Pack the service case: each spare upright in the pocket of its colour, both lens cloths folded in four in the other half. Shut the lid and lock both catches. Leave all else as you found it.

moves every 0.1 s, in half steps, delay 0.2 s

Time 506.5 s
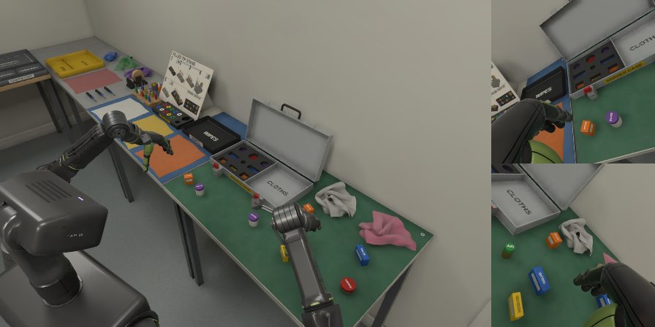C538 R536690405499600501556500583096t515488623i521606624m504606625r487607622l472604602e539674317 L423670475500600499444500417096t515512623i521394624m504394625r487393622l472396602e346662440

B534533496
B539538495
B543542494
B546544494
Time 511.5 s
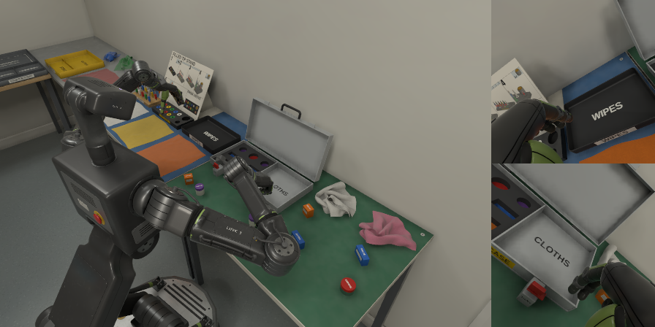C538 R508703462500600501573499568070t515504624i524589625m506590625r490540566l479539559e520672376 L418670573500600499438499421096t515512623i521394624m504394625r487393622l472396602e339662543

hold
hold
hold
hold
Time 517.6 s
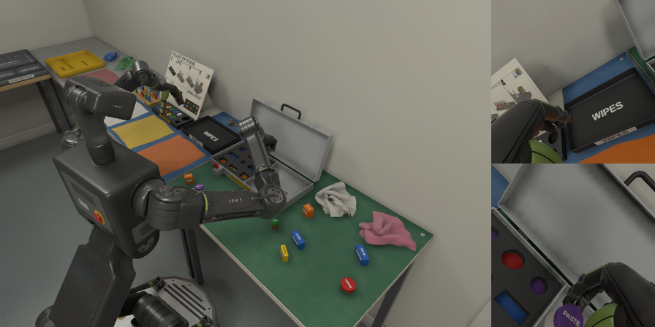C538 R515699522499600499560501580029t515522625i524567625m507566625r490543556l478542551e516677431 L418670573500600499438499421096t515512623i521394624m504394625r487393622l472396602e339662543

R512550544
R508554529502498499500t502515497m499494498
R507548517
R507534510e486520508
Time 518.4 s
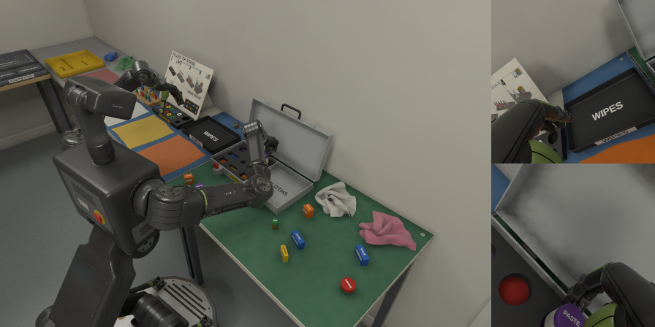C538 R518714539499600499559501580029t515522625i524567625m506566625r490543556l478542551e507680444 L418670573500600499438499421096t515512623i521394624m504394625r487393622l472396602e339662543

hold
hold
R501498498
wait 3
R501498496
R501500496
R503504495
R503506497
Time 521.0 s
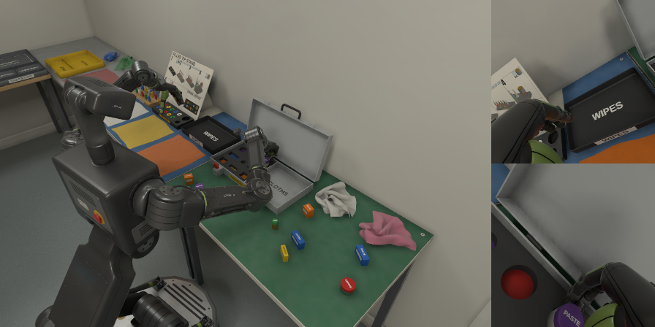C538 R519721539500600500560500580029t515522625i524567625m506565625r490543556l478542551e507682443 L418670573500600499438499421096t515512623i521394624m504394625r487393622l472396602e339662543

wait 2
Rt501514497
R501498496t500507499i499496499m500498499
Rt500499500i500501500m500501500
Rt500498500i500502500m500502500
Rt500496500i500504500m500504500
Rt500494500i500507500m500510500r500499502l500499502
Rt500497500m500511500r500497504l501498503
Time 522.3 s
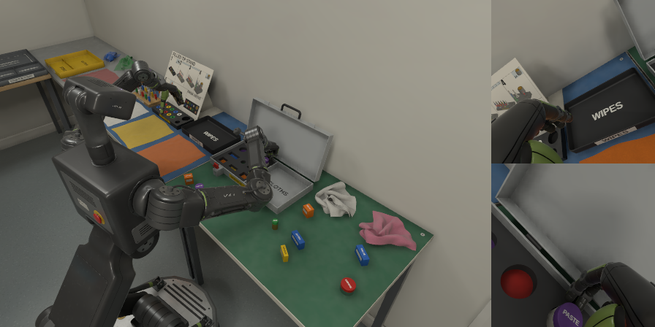C538 R519721539500600500560500580043t515517624i524575626m506573624r490540560l479540555e507682442 L418670573500600499438499421096t515512623i521394624m504394625r487393622l472396602e339662543

Rr500500502
Rm500508502r500500502
R502502499500500500500t500499500i500501500m500509502r500500502l500500501
R502488499500502500500t500488500i500512500m500522501r500500502
R502466499500504500500m500525501l500499501
R501438498500506500500m500523500
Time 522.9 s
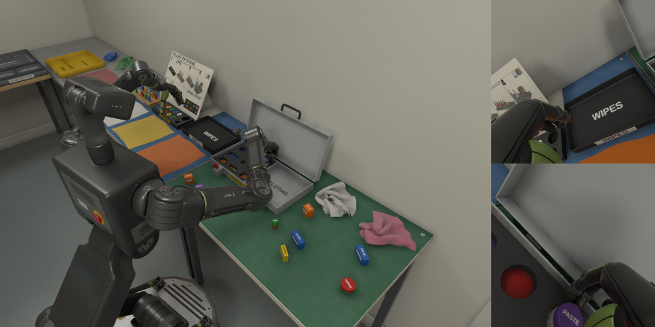C538 R519721539500600500560500580042t515518625i524576626m506574624r490540565l478540559e507682442 L418670573500600499438499421096t515512623i521394624m504394625r487393622l472396602e339662543

R503418495500508500500m500509500
R506418478500510500500m500494500l501500500
R514436453500512500500m500489500
R523462427501512502500m500491500e528502453
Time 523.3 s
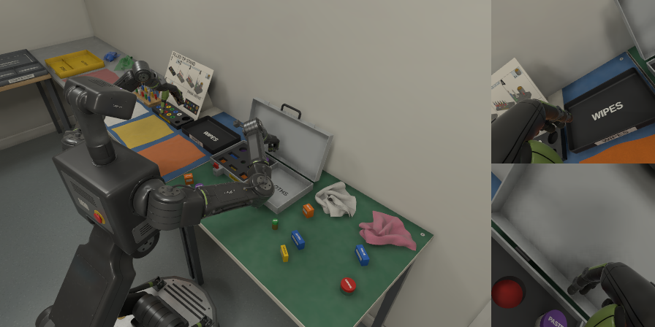C538 R520710539500600500563500578072t515507625i524587626m506599625r490540566l478539560e509677444 L418670573500600499438499421096t515512623i521394624m504394625r487393622l472396602e339662543

R531482408501512502500
R534496399500512500500
R536498397498512501500
R535500395498512501500
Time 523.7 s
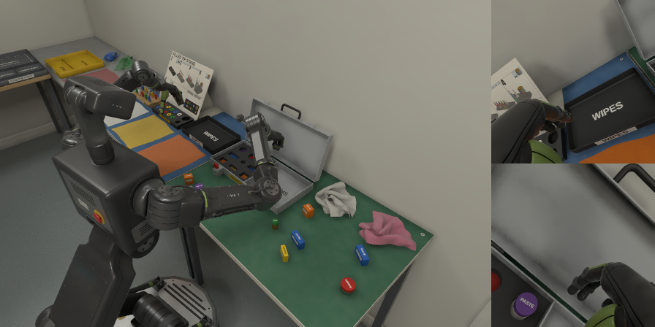C538 R524701525500600501570499572067t515506625i524587626m506588625r490540566l479539560e515676434 L418670573500600499438499421096t515512623i521394624m504394625r487393622l472396602e339662543

R536500397498512501500
R536498397501512502500e515504411
R537498394501512502500
R535498395498512501500
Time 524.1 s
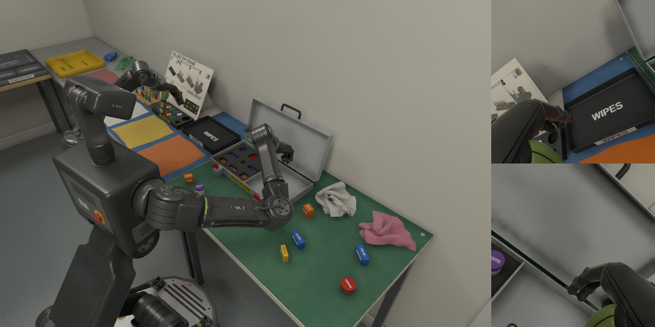C538 R532700504501600500576499565067t515506625i524587626m506588625r490540566l479539560e521677414 L418670573500600499438499421096t515512623i521394624m504394625r487393622l472396602e339662543

R536498397498512501500
R536498397498510501500
R534498397500510500500
R534496397500512500500
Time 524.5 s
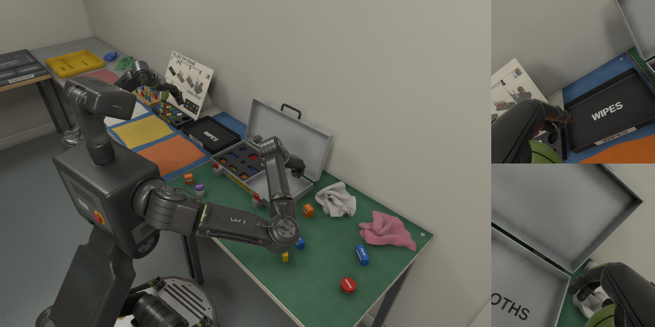C538 R541700481500600500582499558067t515506625i524587626m506588625r490540566l479539560e523675393 L418670573500600499438499421096t515512623i521394624m504394625r487393622l472396602e339662543

R534496397501512502500
R534498399499512502500
R536498399498512501500
R536496397500512500500
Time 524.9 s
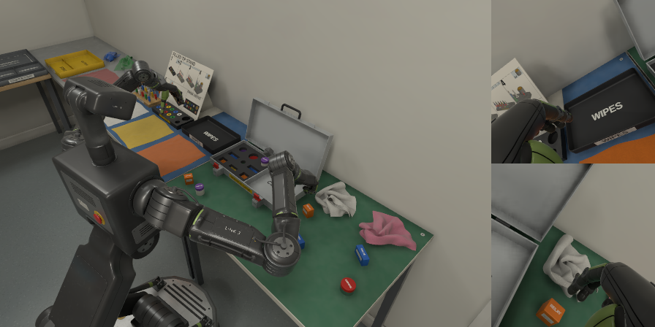C538 R548700460500600501586500551067t515506625i524587626m506588625r490540566l479539560e520666371 L418670573500600499438499421096t515512623i521394624m504394625r487393622l472396602e339662543

R533496395500512500500
R534496397500512500500
R534496399500512500500
R534496397500512500500
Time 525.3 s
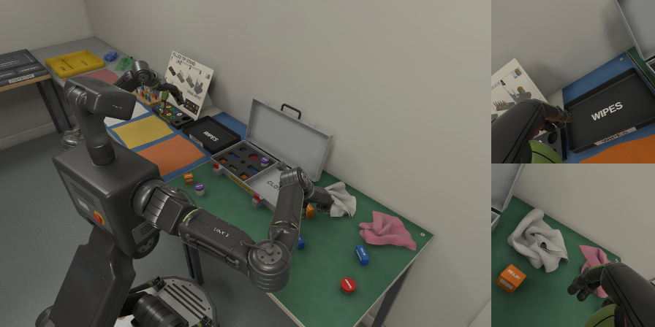C538 R557700438500600500590500543067t515506625i524587626m506588625r490540566l479539560e511649353 L418670573500600499438499421096t515512623i521394624m504394625r487393622l472396602e339662543

R534498397500512500500
R534496397500514500500
R534496397500514500500
R534498399500512500500
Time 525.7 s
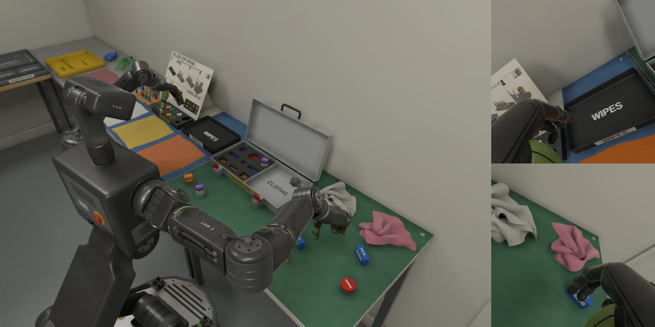C538 R565700416500600500594500535067t515506625i524587626m506588625r490540566l479539560e500633344 L418670573500600499438499421096t515512623i521394624m504394625r487393622l472396602e339662543

R533502402499512498500
R525512418499510498500
R515526442500508500500
R509534464500508500500
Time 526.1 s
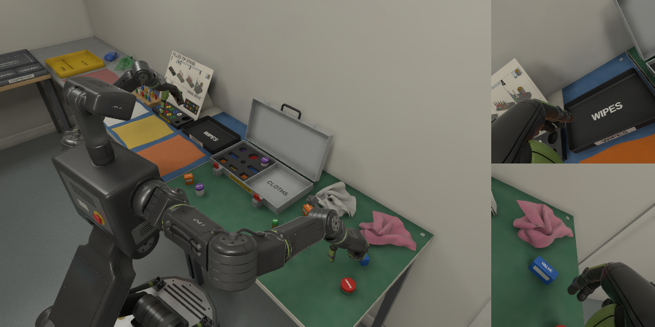C538 R573700394500600500597500526067t515506625i524587626m506588625r490540566l479539560e493627341 L418670572500600499438499421096t515512623i521394624m504394625r487393622l472396602e339662543

R503534481498506501500
R500524492498504501500
hold
hold
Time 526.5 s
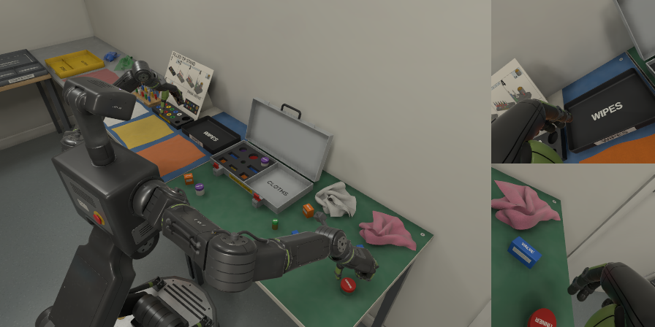C538 R575707385500600500598500521067t515506625i524587626m506588625r490540566l479539560e493627341 L418670572500600499438499421096t515512623i521394624m504394625r487393622l472396602e339662543

hold
hold
hold
R497496503
Re496506495
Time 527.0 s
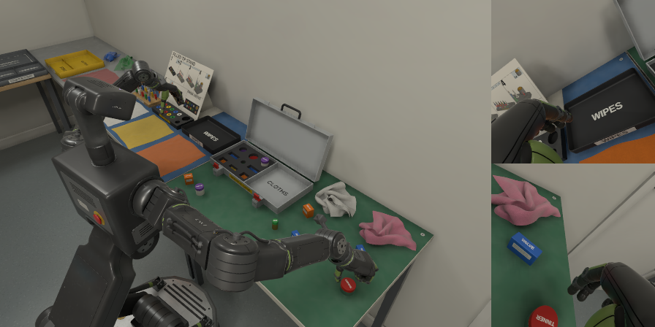C538 R575708385500600500598500520067t515506625i524587626m506588625r490540566l479539560e494627341 L418670572500600499438499421096t515512623i521394624m504394625r487393622l472396602e339662543

R496496501
hold
hold
R501506502t500503500i500497500m500497500
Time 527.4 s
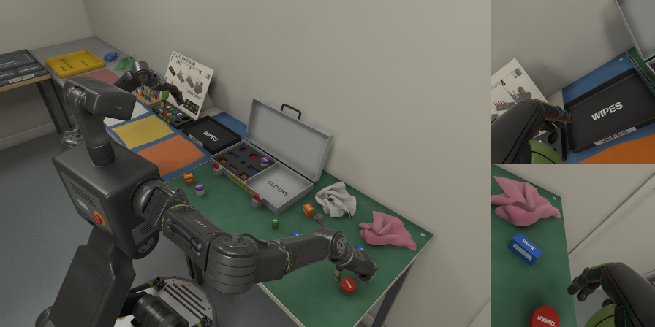C538 R575708385500600500598500520067t515506625i524587626m506588625r490540566l479539560e493628340 L418670572500600499438499421096t515512623i521394624m504394625r487393622l472396602e339662543

R504516505i500498500m500498500
R505526509i500498500m500497500
R505532509t500503500i500498500m500497500
R504536507499500498500t500499500i499500500m500499500
R504538505t500505500i500497500m500497500r500500499l500500499
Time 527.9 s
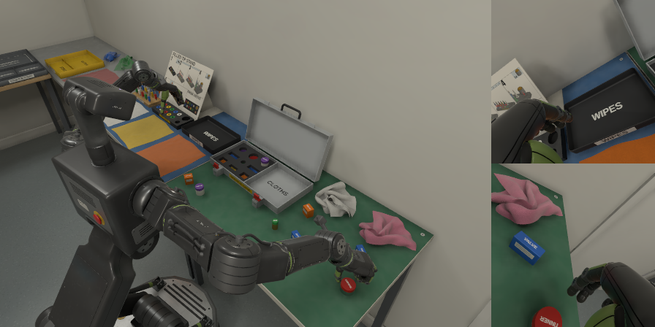C538 R576712386500600500598500520062t515509625i524585626m506585625r490540566l479539560e495630341 L418670572500600499438499421096t515512623i521394624m504394625r487393622l472396602e339662543

R501534504t499500500i500500499m500501500r499500500l499500500
R501528502t500499500i501500500r500500501l500500501
R500520500i500501500r500500501l500500501
R498514501
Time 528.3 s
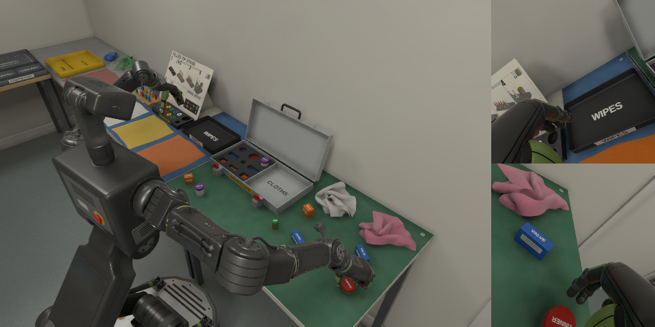C538 R577720387500600500598500520057t515511625i524583625m506583625r490540566l479539559e499634343 L418670572500600499438499421096t515512623i521394624m504394625r487393622l472396602e339662543

R498506501
hold
hold
hold
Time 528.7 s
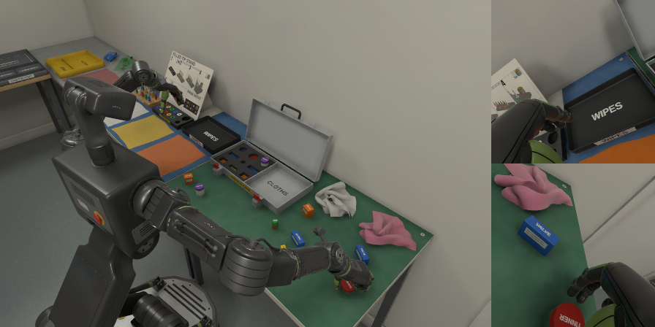C538 R577724387500600500598500520060t515509625i524584625m506584625r490540567l478539560e500635343 L418670572500600499438499421096t515512623i521394624m504394625r487393622l472396602e339662543

Rt500504500i500495500m500495500
hold
Rt500504500i500495500m500495500
Rt500504500i500495500m500495500
Rt500504500i500495500m500495500
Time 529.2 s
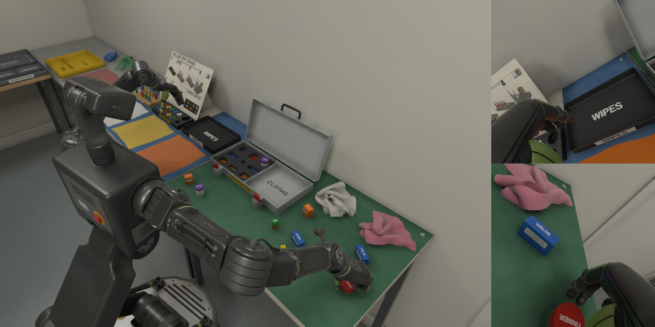C538 R577724387500600500598500520053t515512625i524580625m506580625r490540567l478539560e500635343 L418670572500600499438499421096t515512623i521394624m504394625r487393622l472396602e339662543

Rt500504500i500495500m500495500
Rt500499500i500495500m500495500
Ri500495500m500495500
Ri500495500m500495500
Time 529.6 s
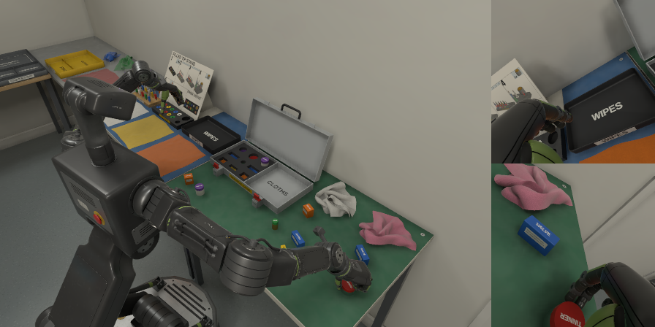C538 R577724387500600500598500520043t515516625i524573625m506574625r490540567l478539560e500635343 L418670572500600499438499421096t515512623i521394624m504394625r487393622l472396602e339662543

Ri500501500m500495500
Ri500502500m500495500
Rt500504500i500498500m500499500
Rt500509499i499495500m500498499r500500498l501500498
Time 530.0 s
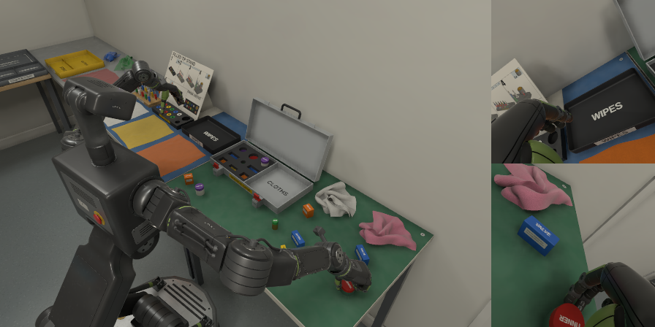C538 R577724387500600500598500520042t515513625i524571625m506568626r490540567l478539560e500635343 L418670572500600499438499421096t515512623i521394624m504394625r487393622l472396602e339662543

Rt500511498i499494499m500497498r500500497l501500497
Rm500496498r500500497
Rt500510499i500495499m500495498r500500497l501500497
Rr500500497
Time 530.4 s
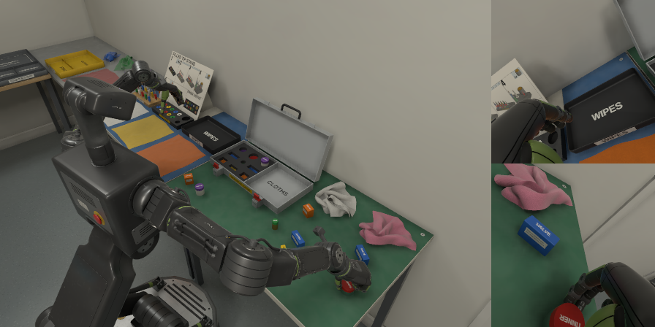C538 R577724387500600500598500520038t515516624i523569626m506568625r490540564l479539558e500635343 L418670572500600499438499421096t515512623i521394624m504394625r487393622l472396602e339662543

R498496501r500500497l500500498
Rt501510499r500500497l500500498
hold
Rr500501497l500501498
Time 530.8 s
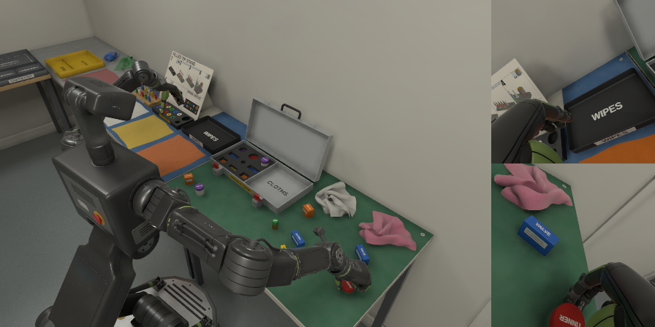C538 R577724387500600500598500520038t515516624i524569626m506568625r490540561l479539555e500635343 L418670572500600499438499421096t515512623i521394624m504394625r487393622l472396602e339662543

hold
hold
Rr500501499l500501499
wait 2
R498474501500496500500r499501499l500501499
R498448501500492500500
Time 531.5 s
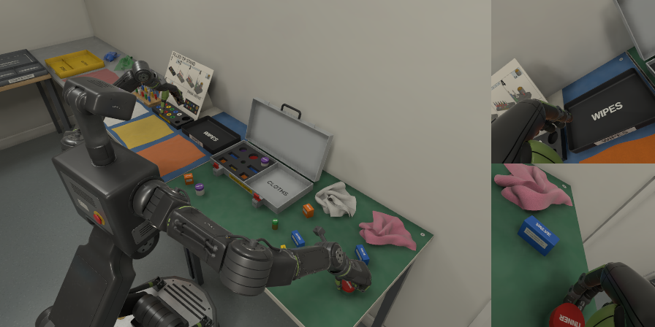C538 R577724387500600500598500520038t515516624i524569626m506568625r490541557l478541552e500635343 L418670572500600499438499421096t515512623i521394624m504394625r487393622l472396602e339662543

R496424501500488500500
R493412504500486500500e472470487
R488416518500484500500t501513498i499494498m500494498r500501499e476480488
R482432538500482500500t501514498i499493498e485490492
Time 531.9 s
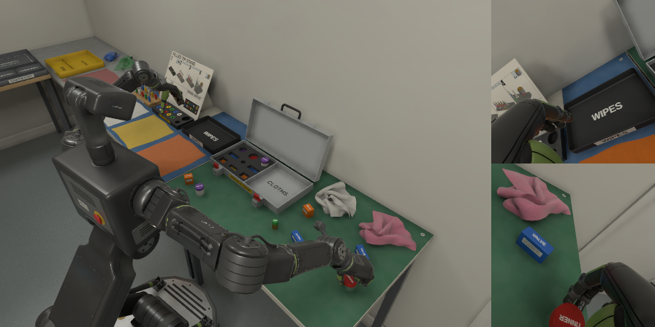C538 R577717387500600500597500524038t515516624i524569626m506568625r490542556l478542551e497631342 L418670572500600499438499421096t515512623i521394624m504394625r487393622l472396602e339662543

R472458564500482500500t502515498m500493498
R463482585500482500500
R458496597500482500500
R457498601500482500500
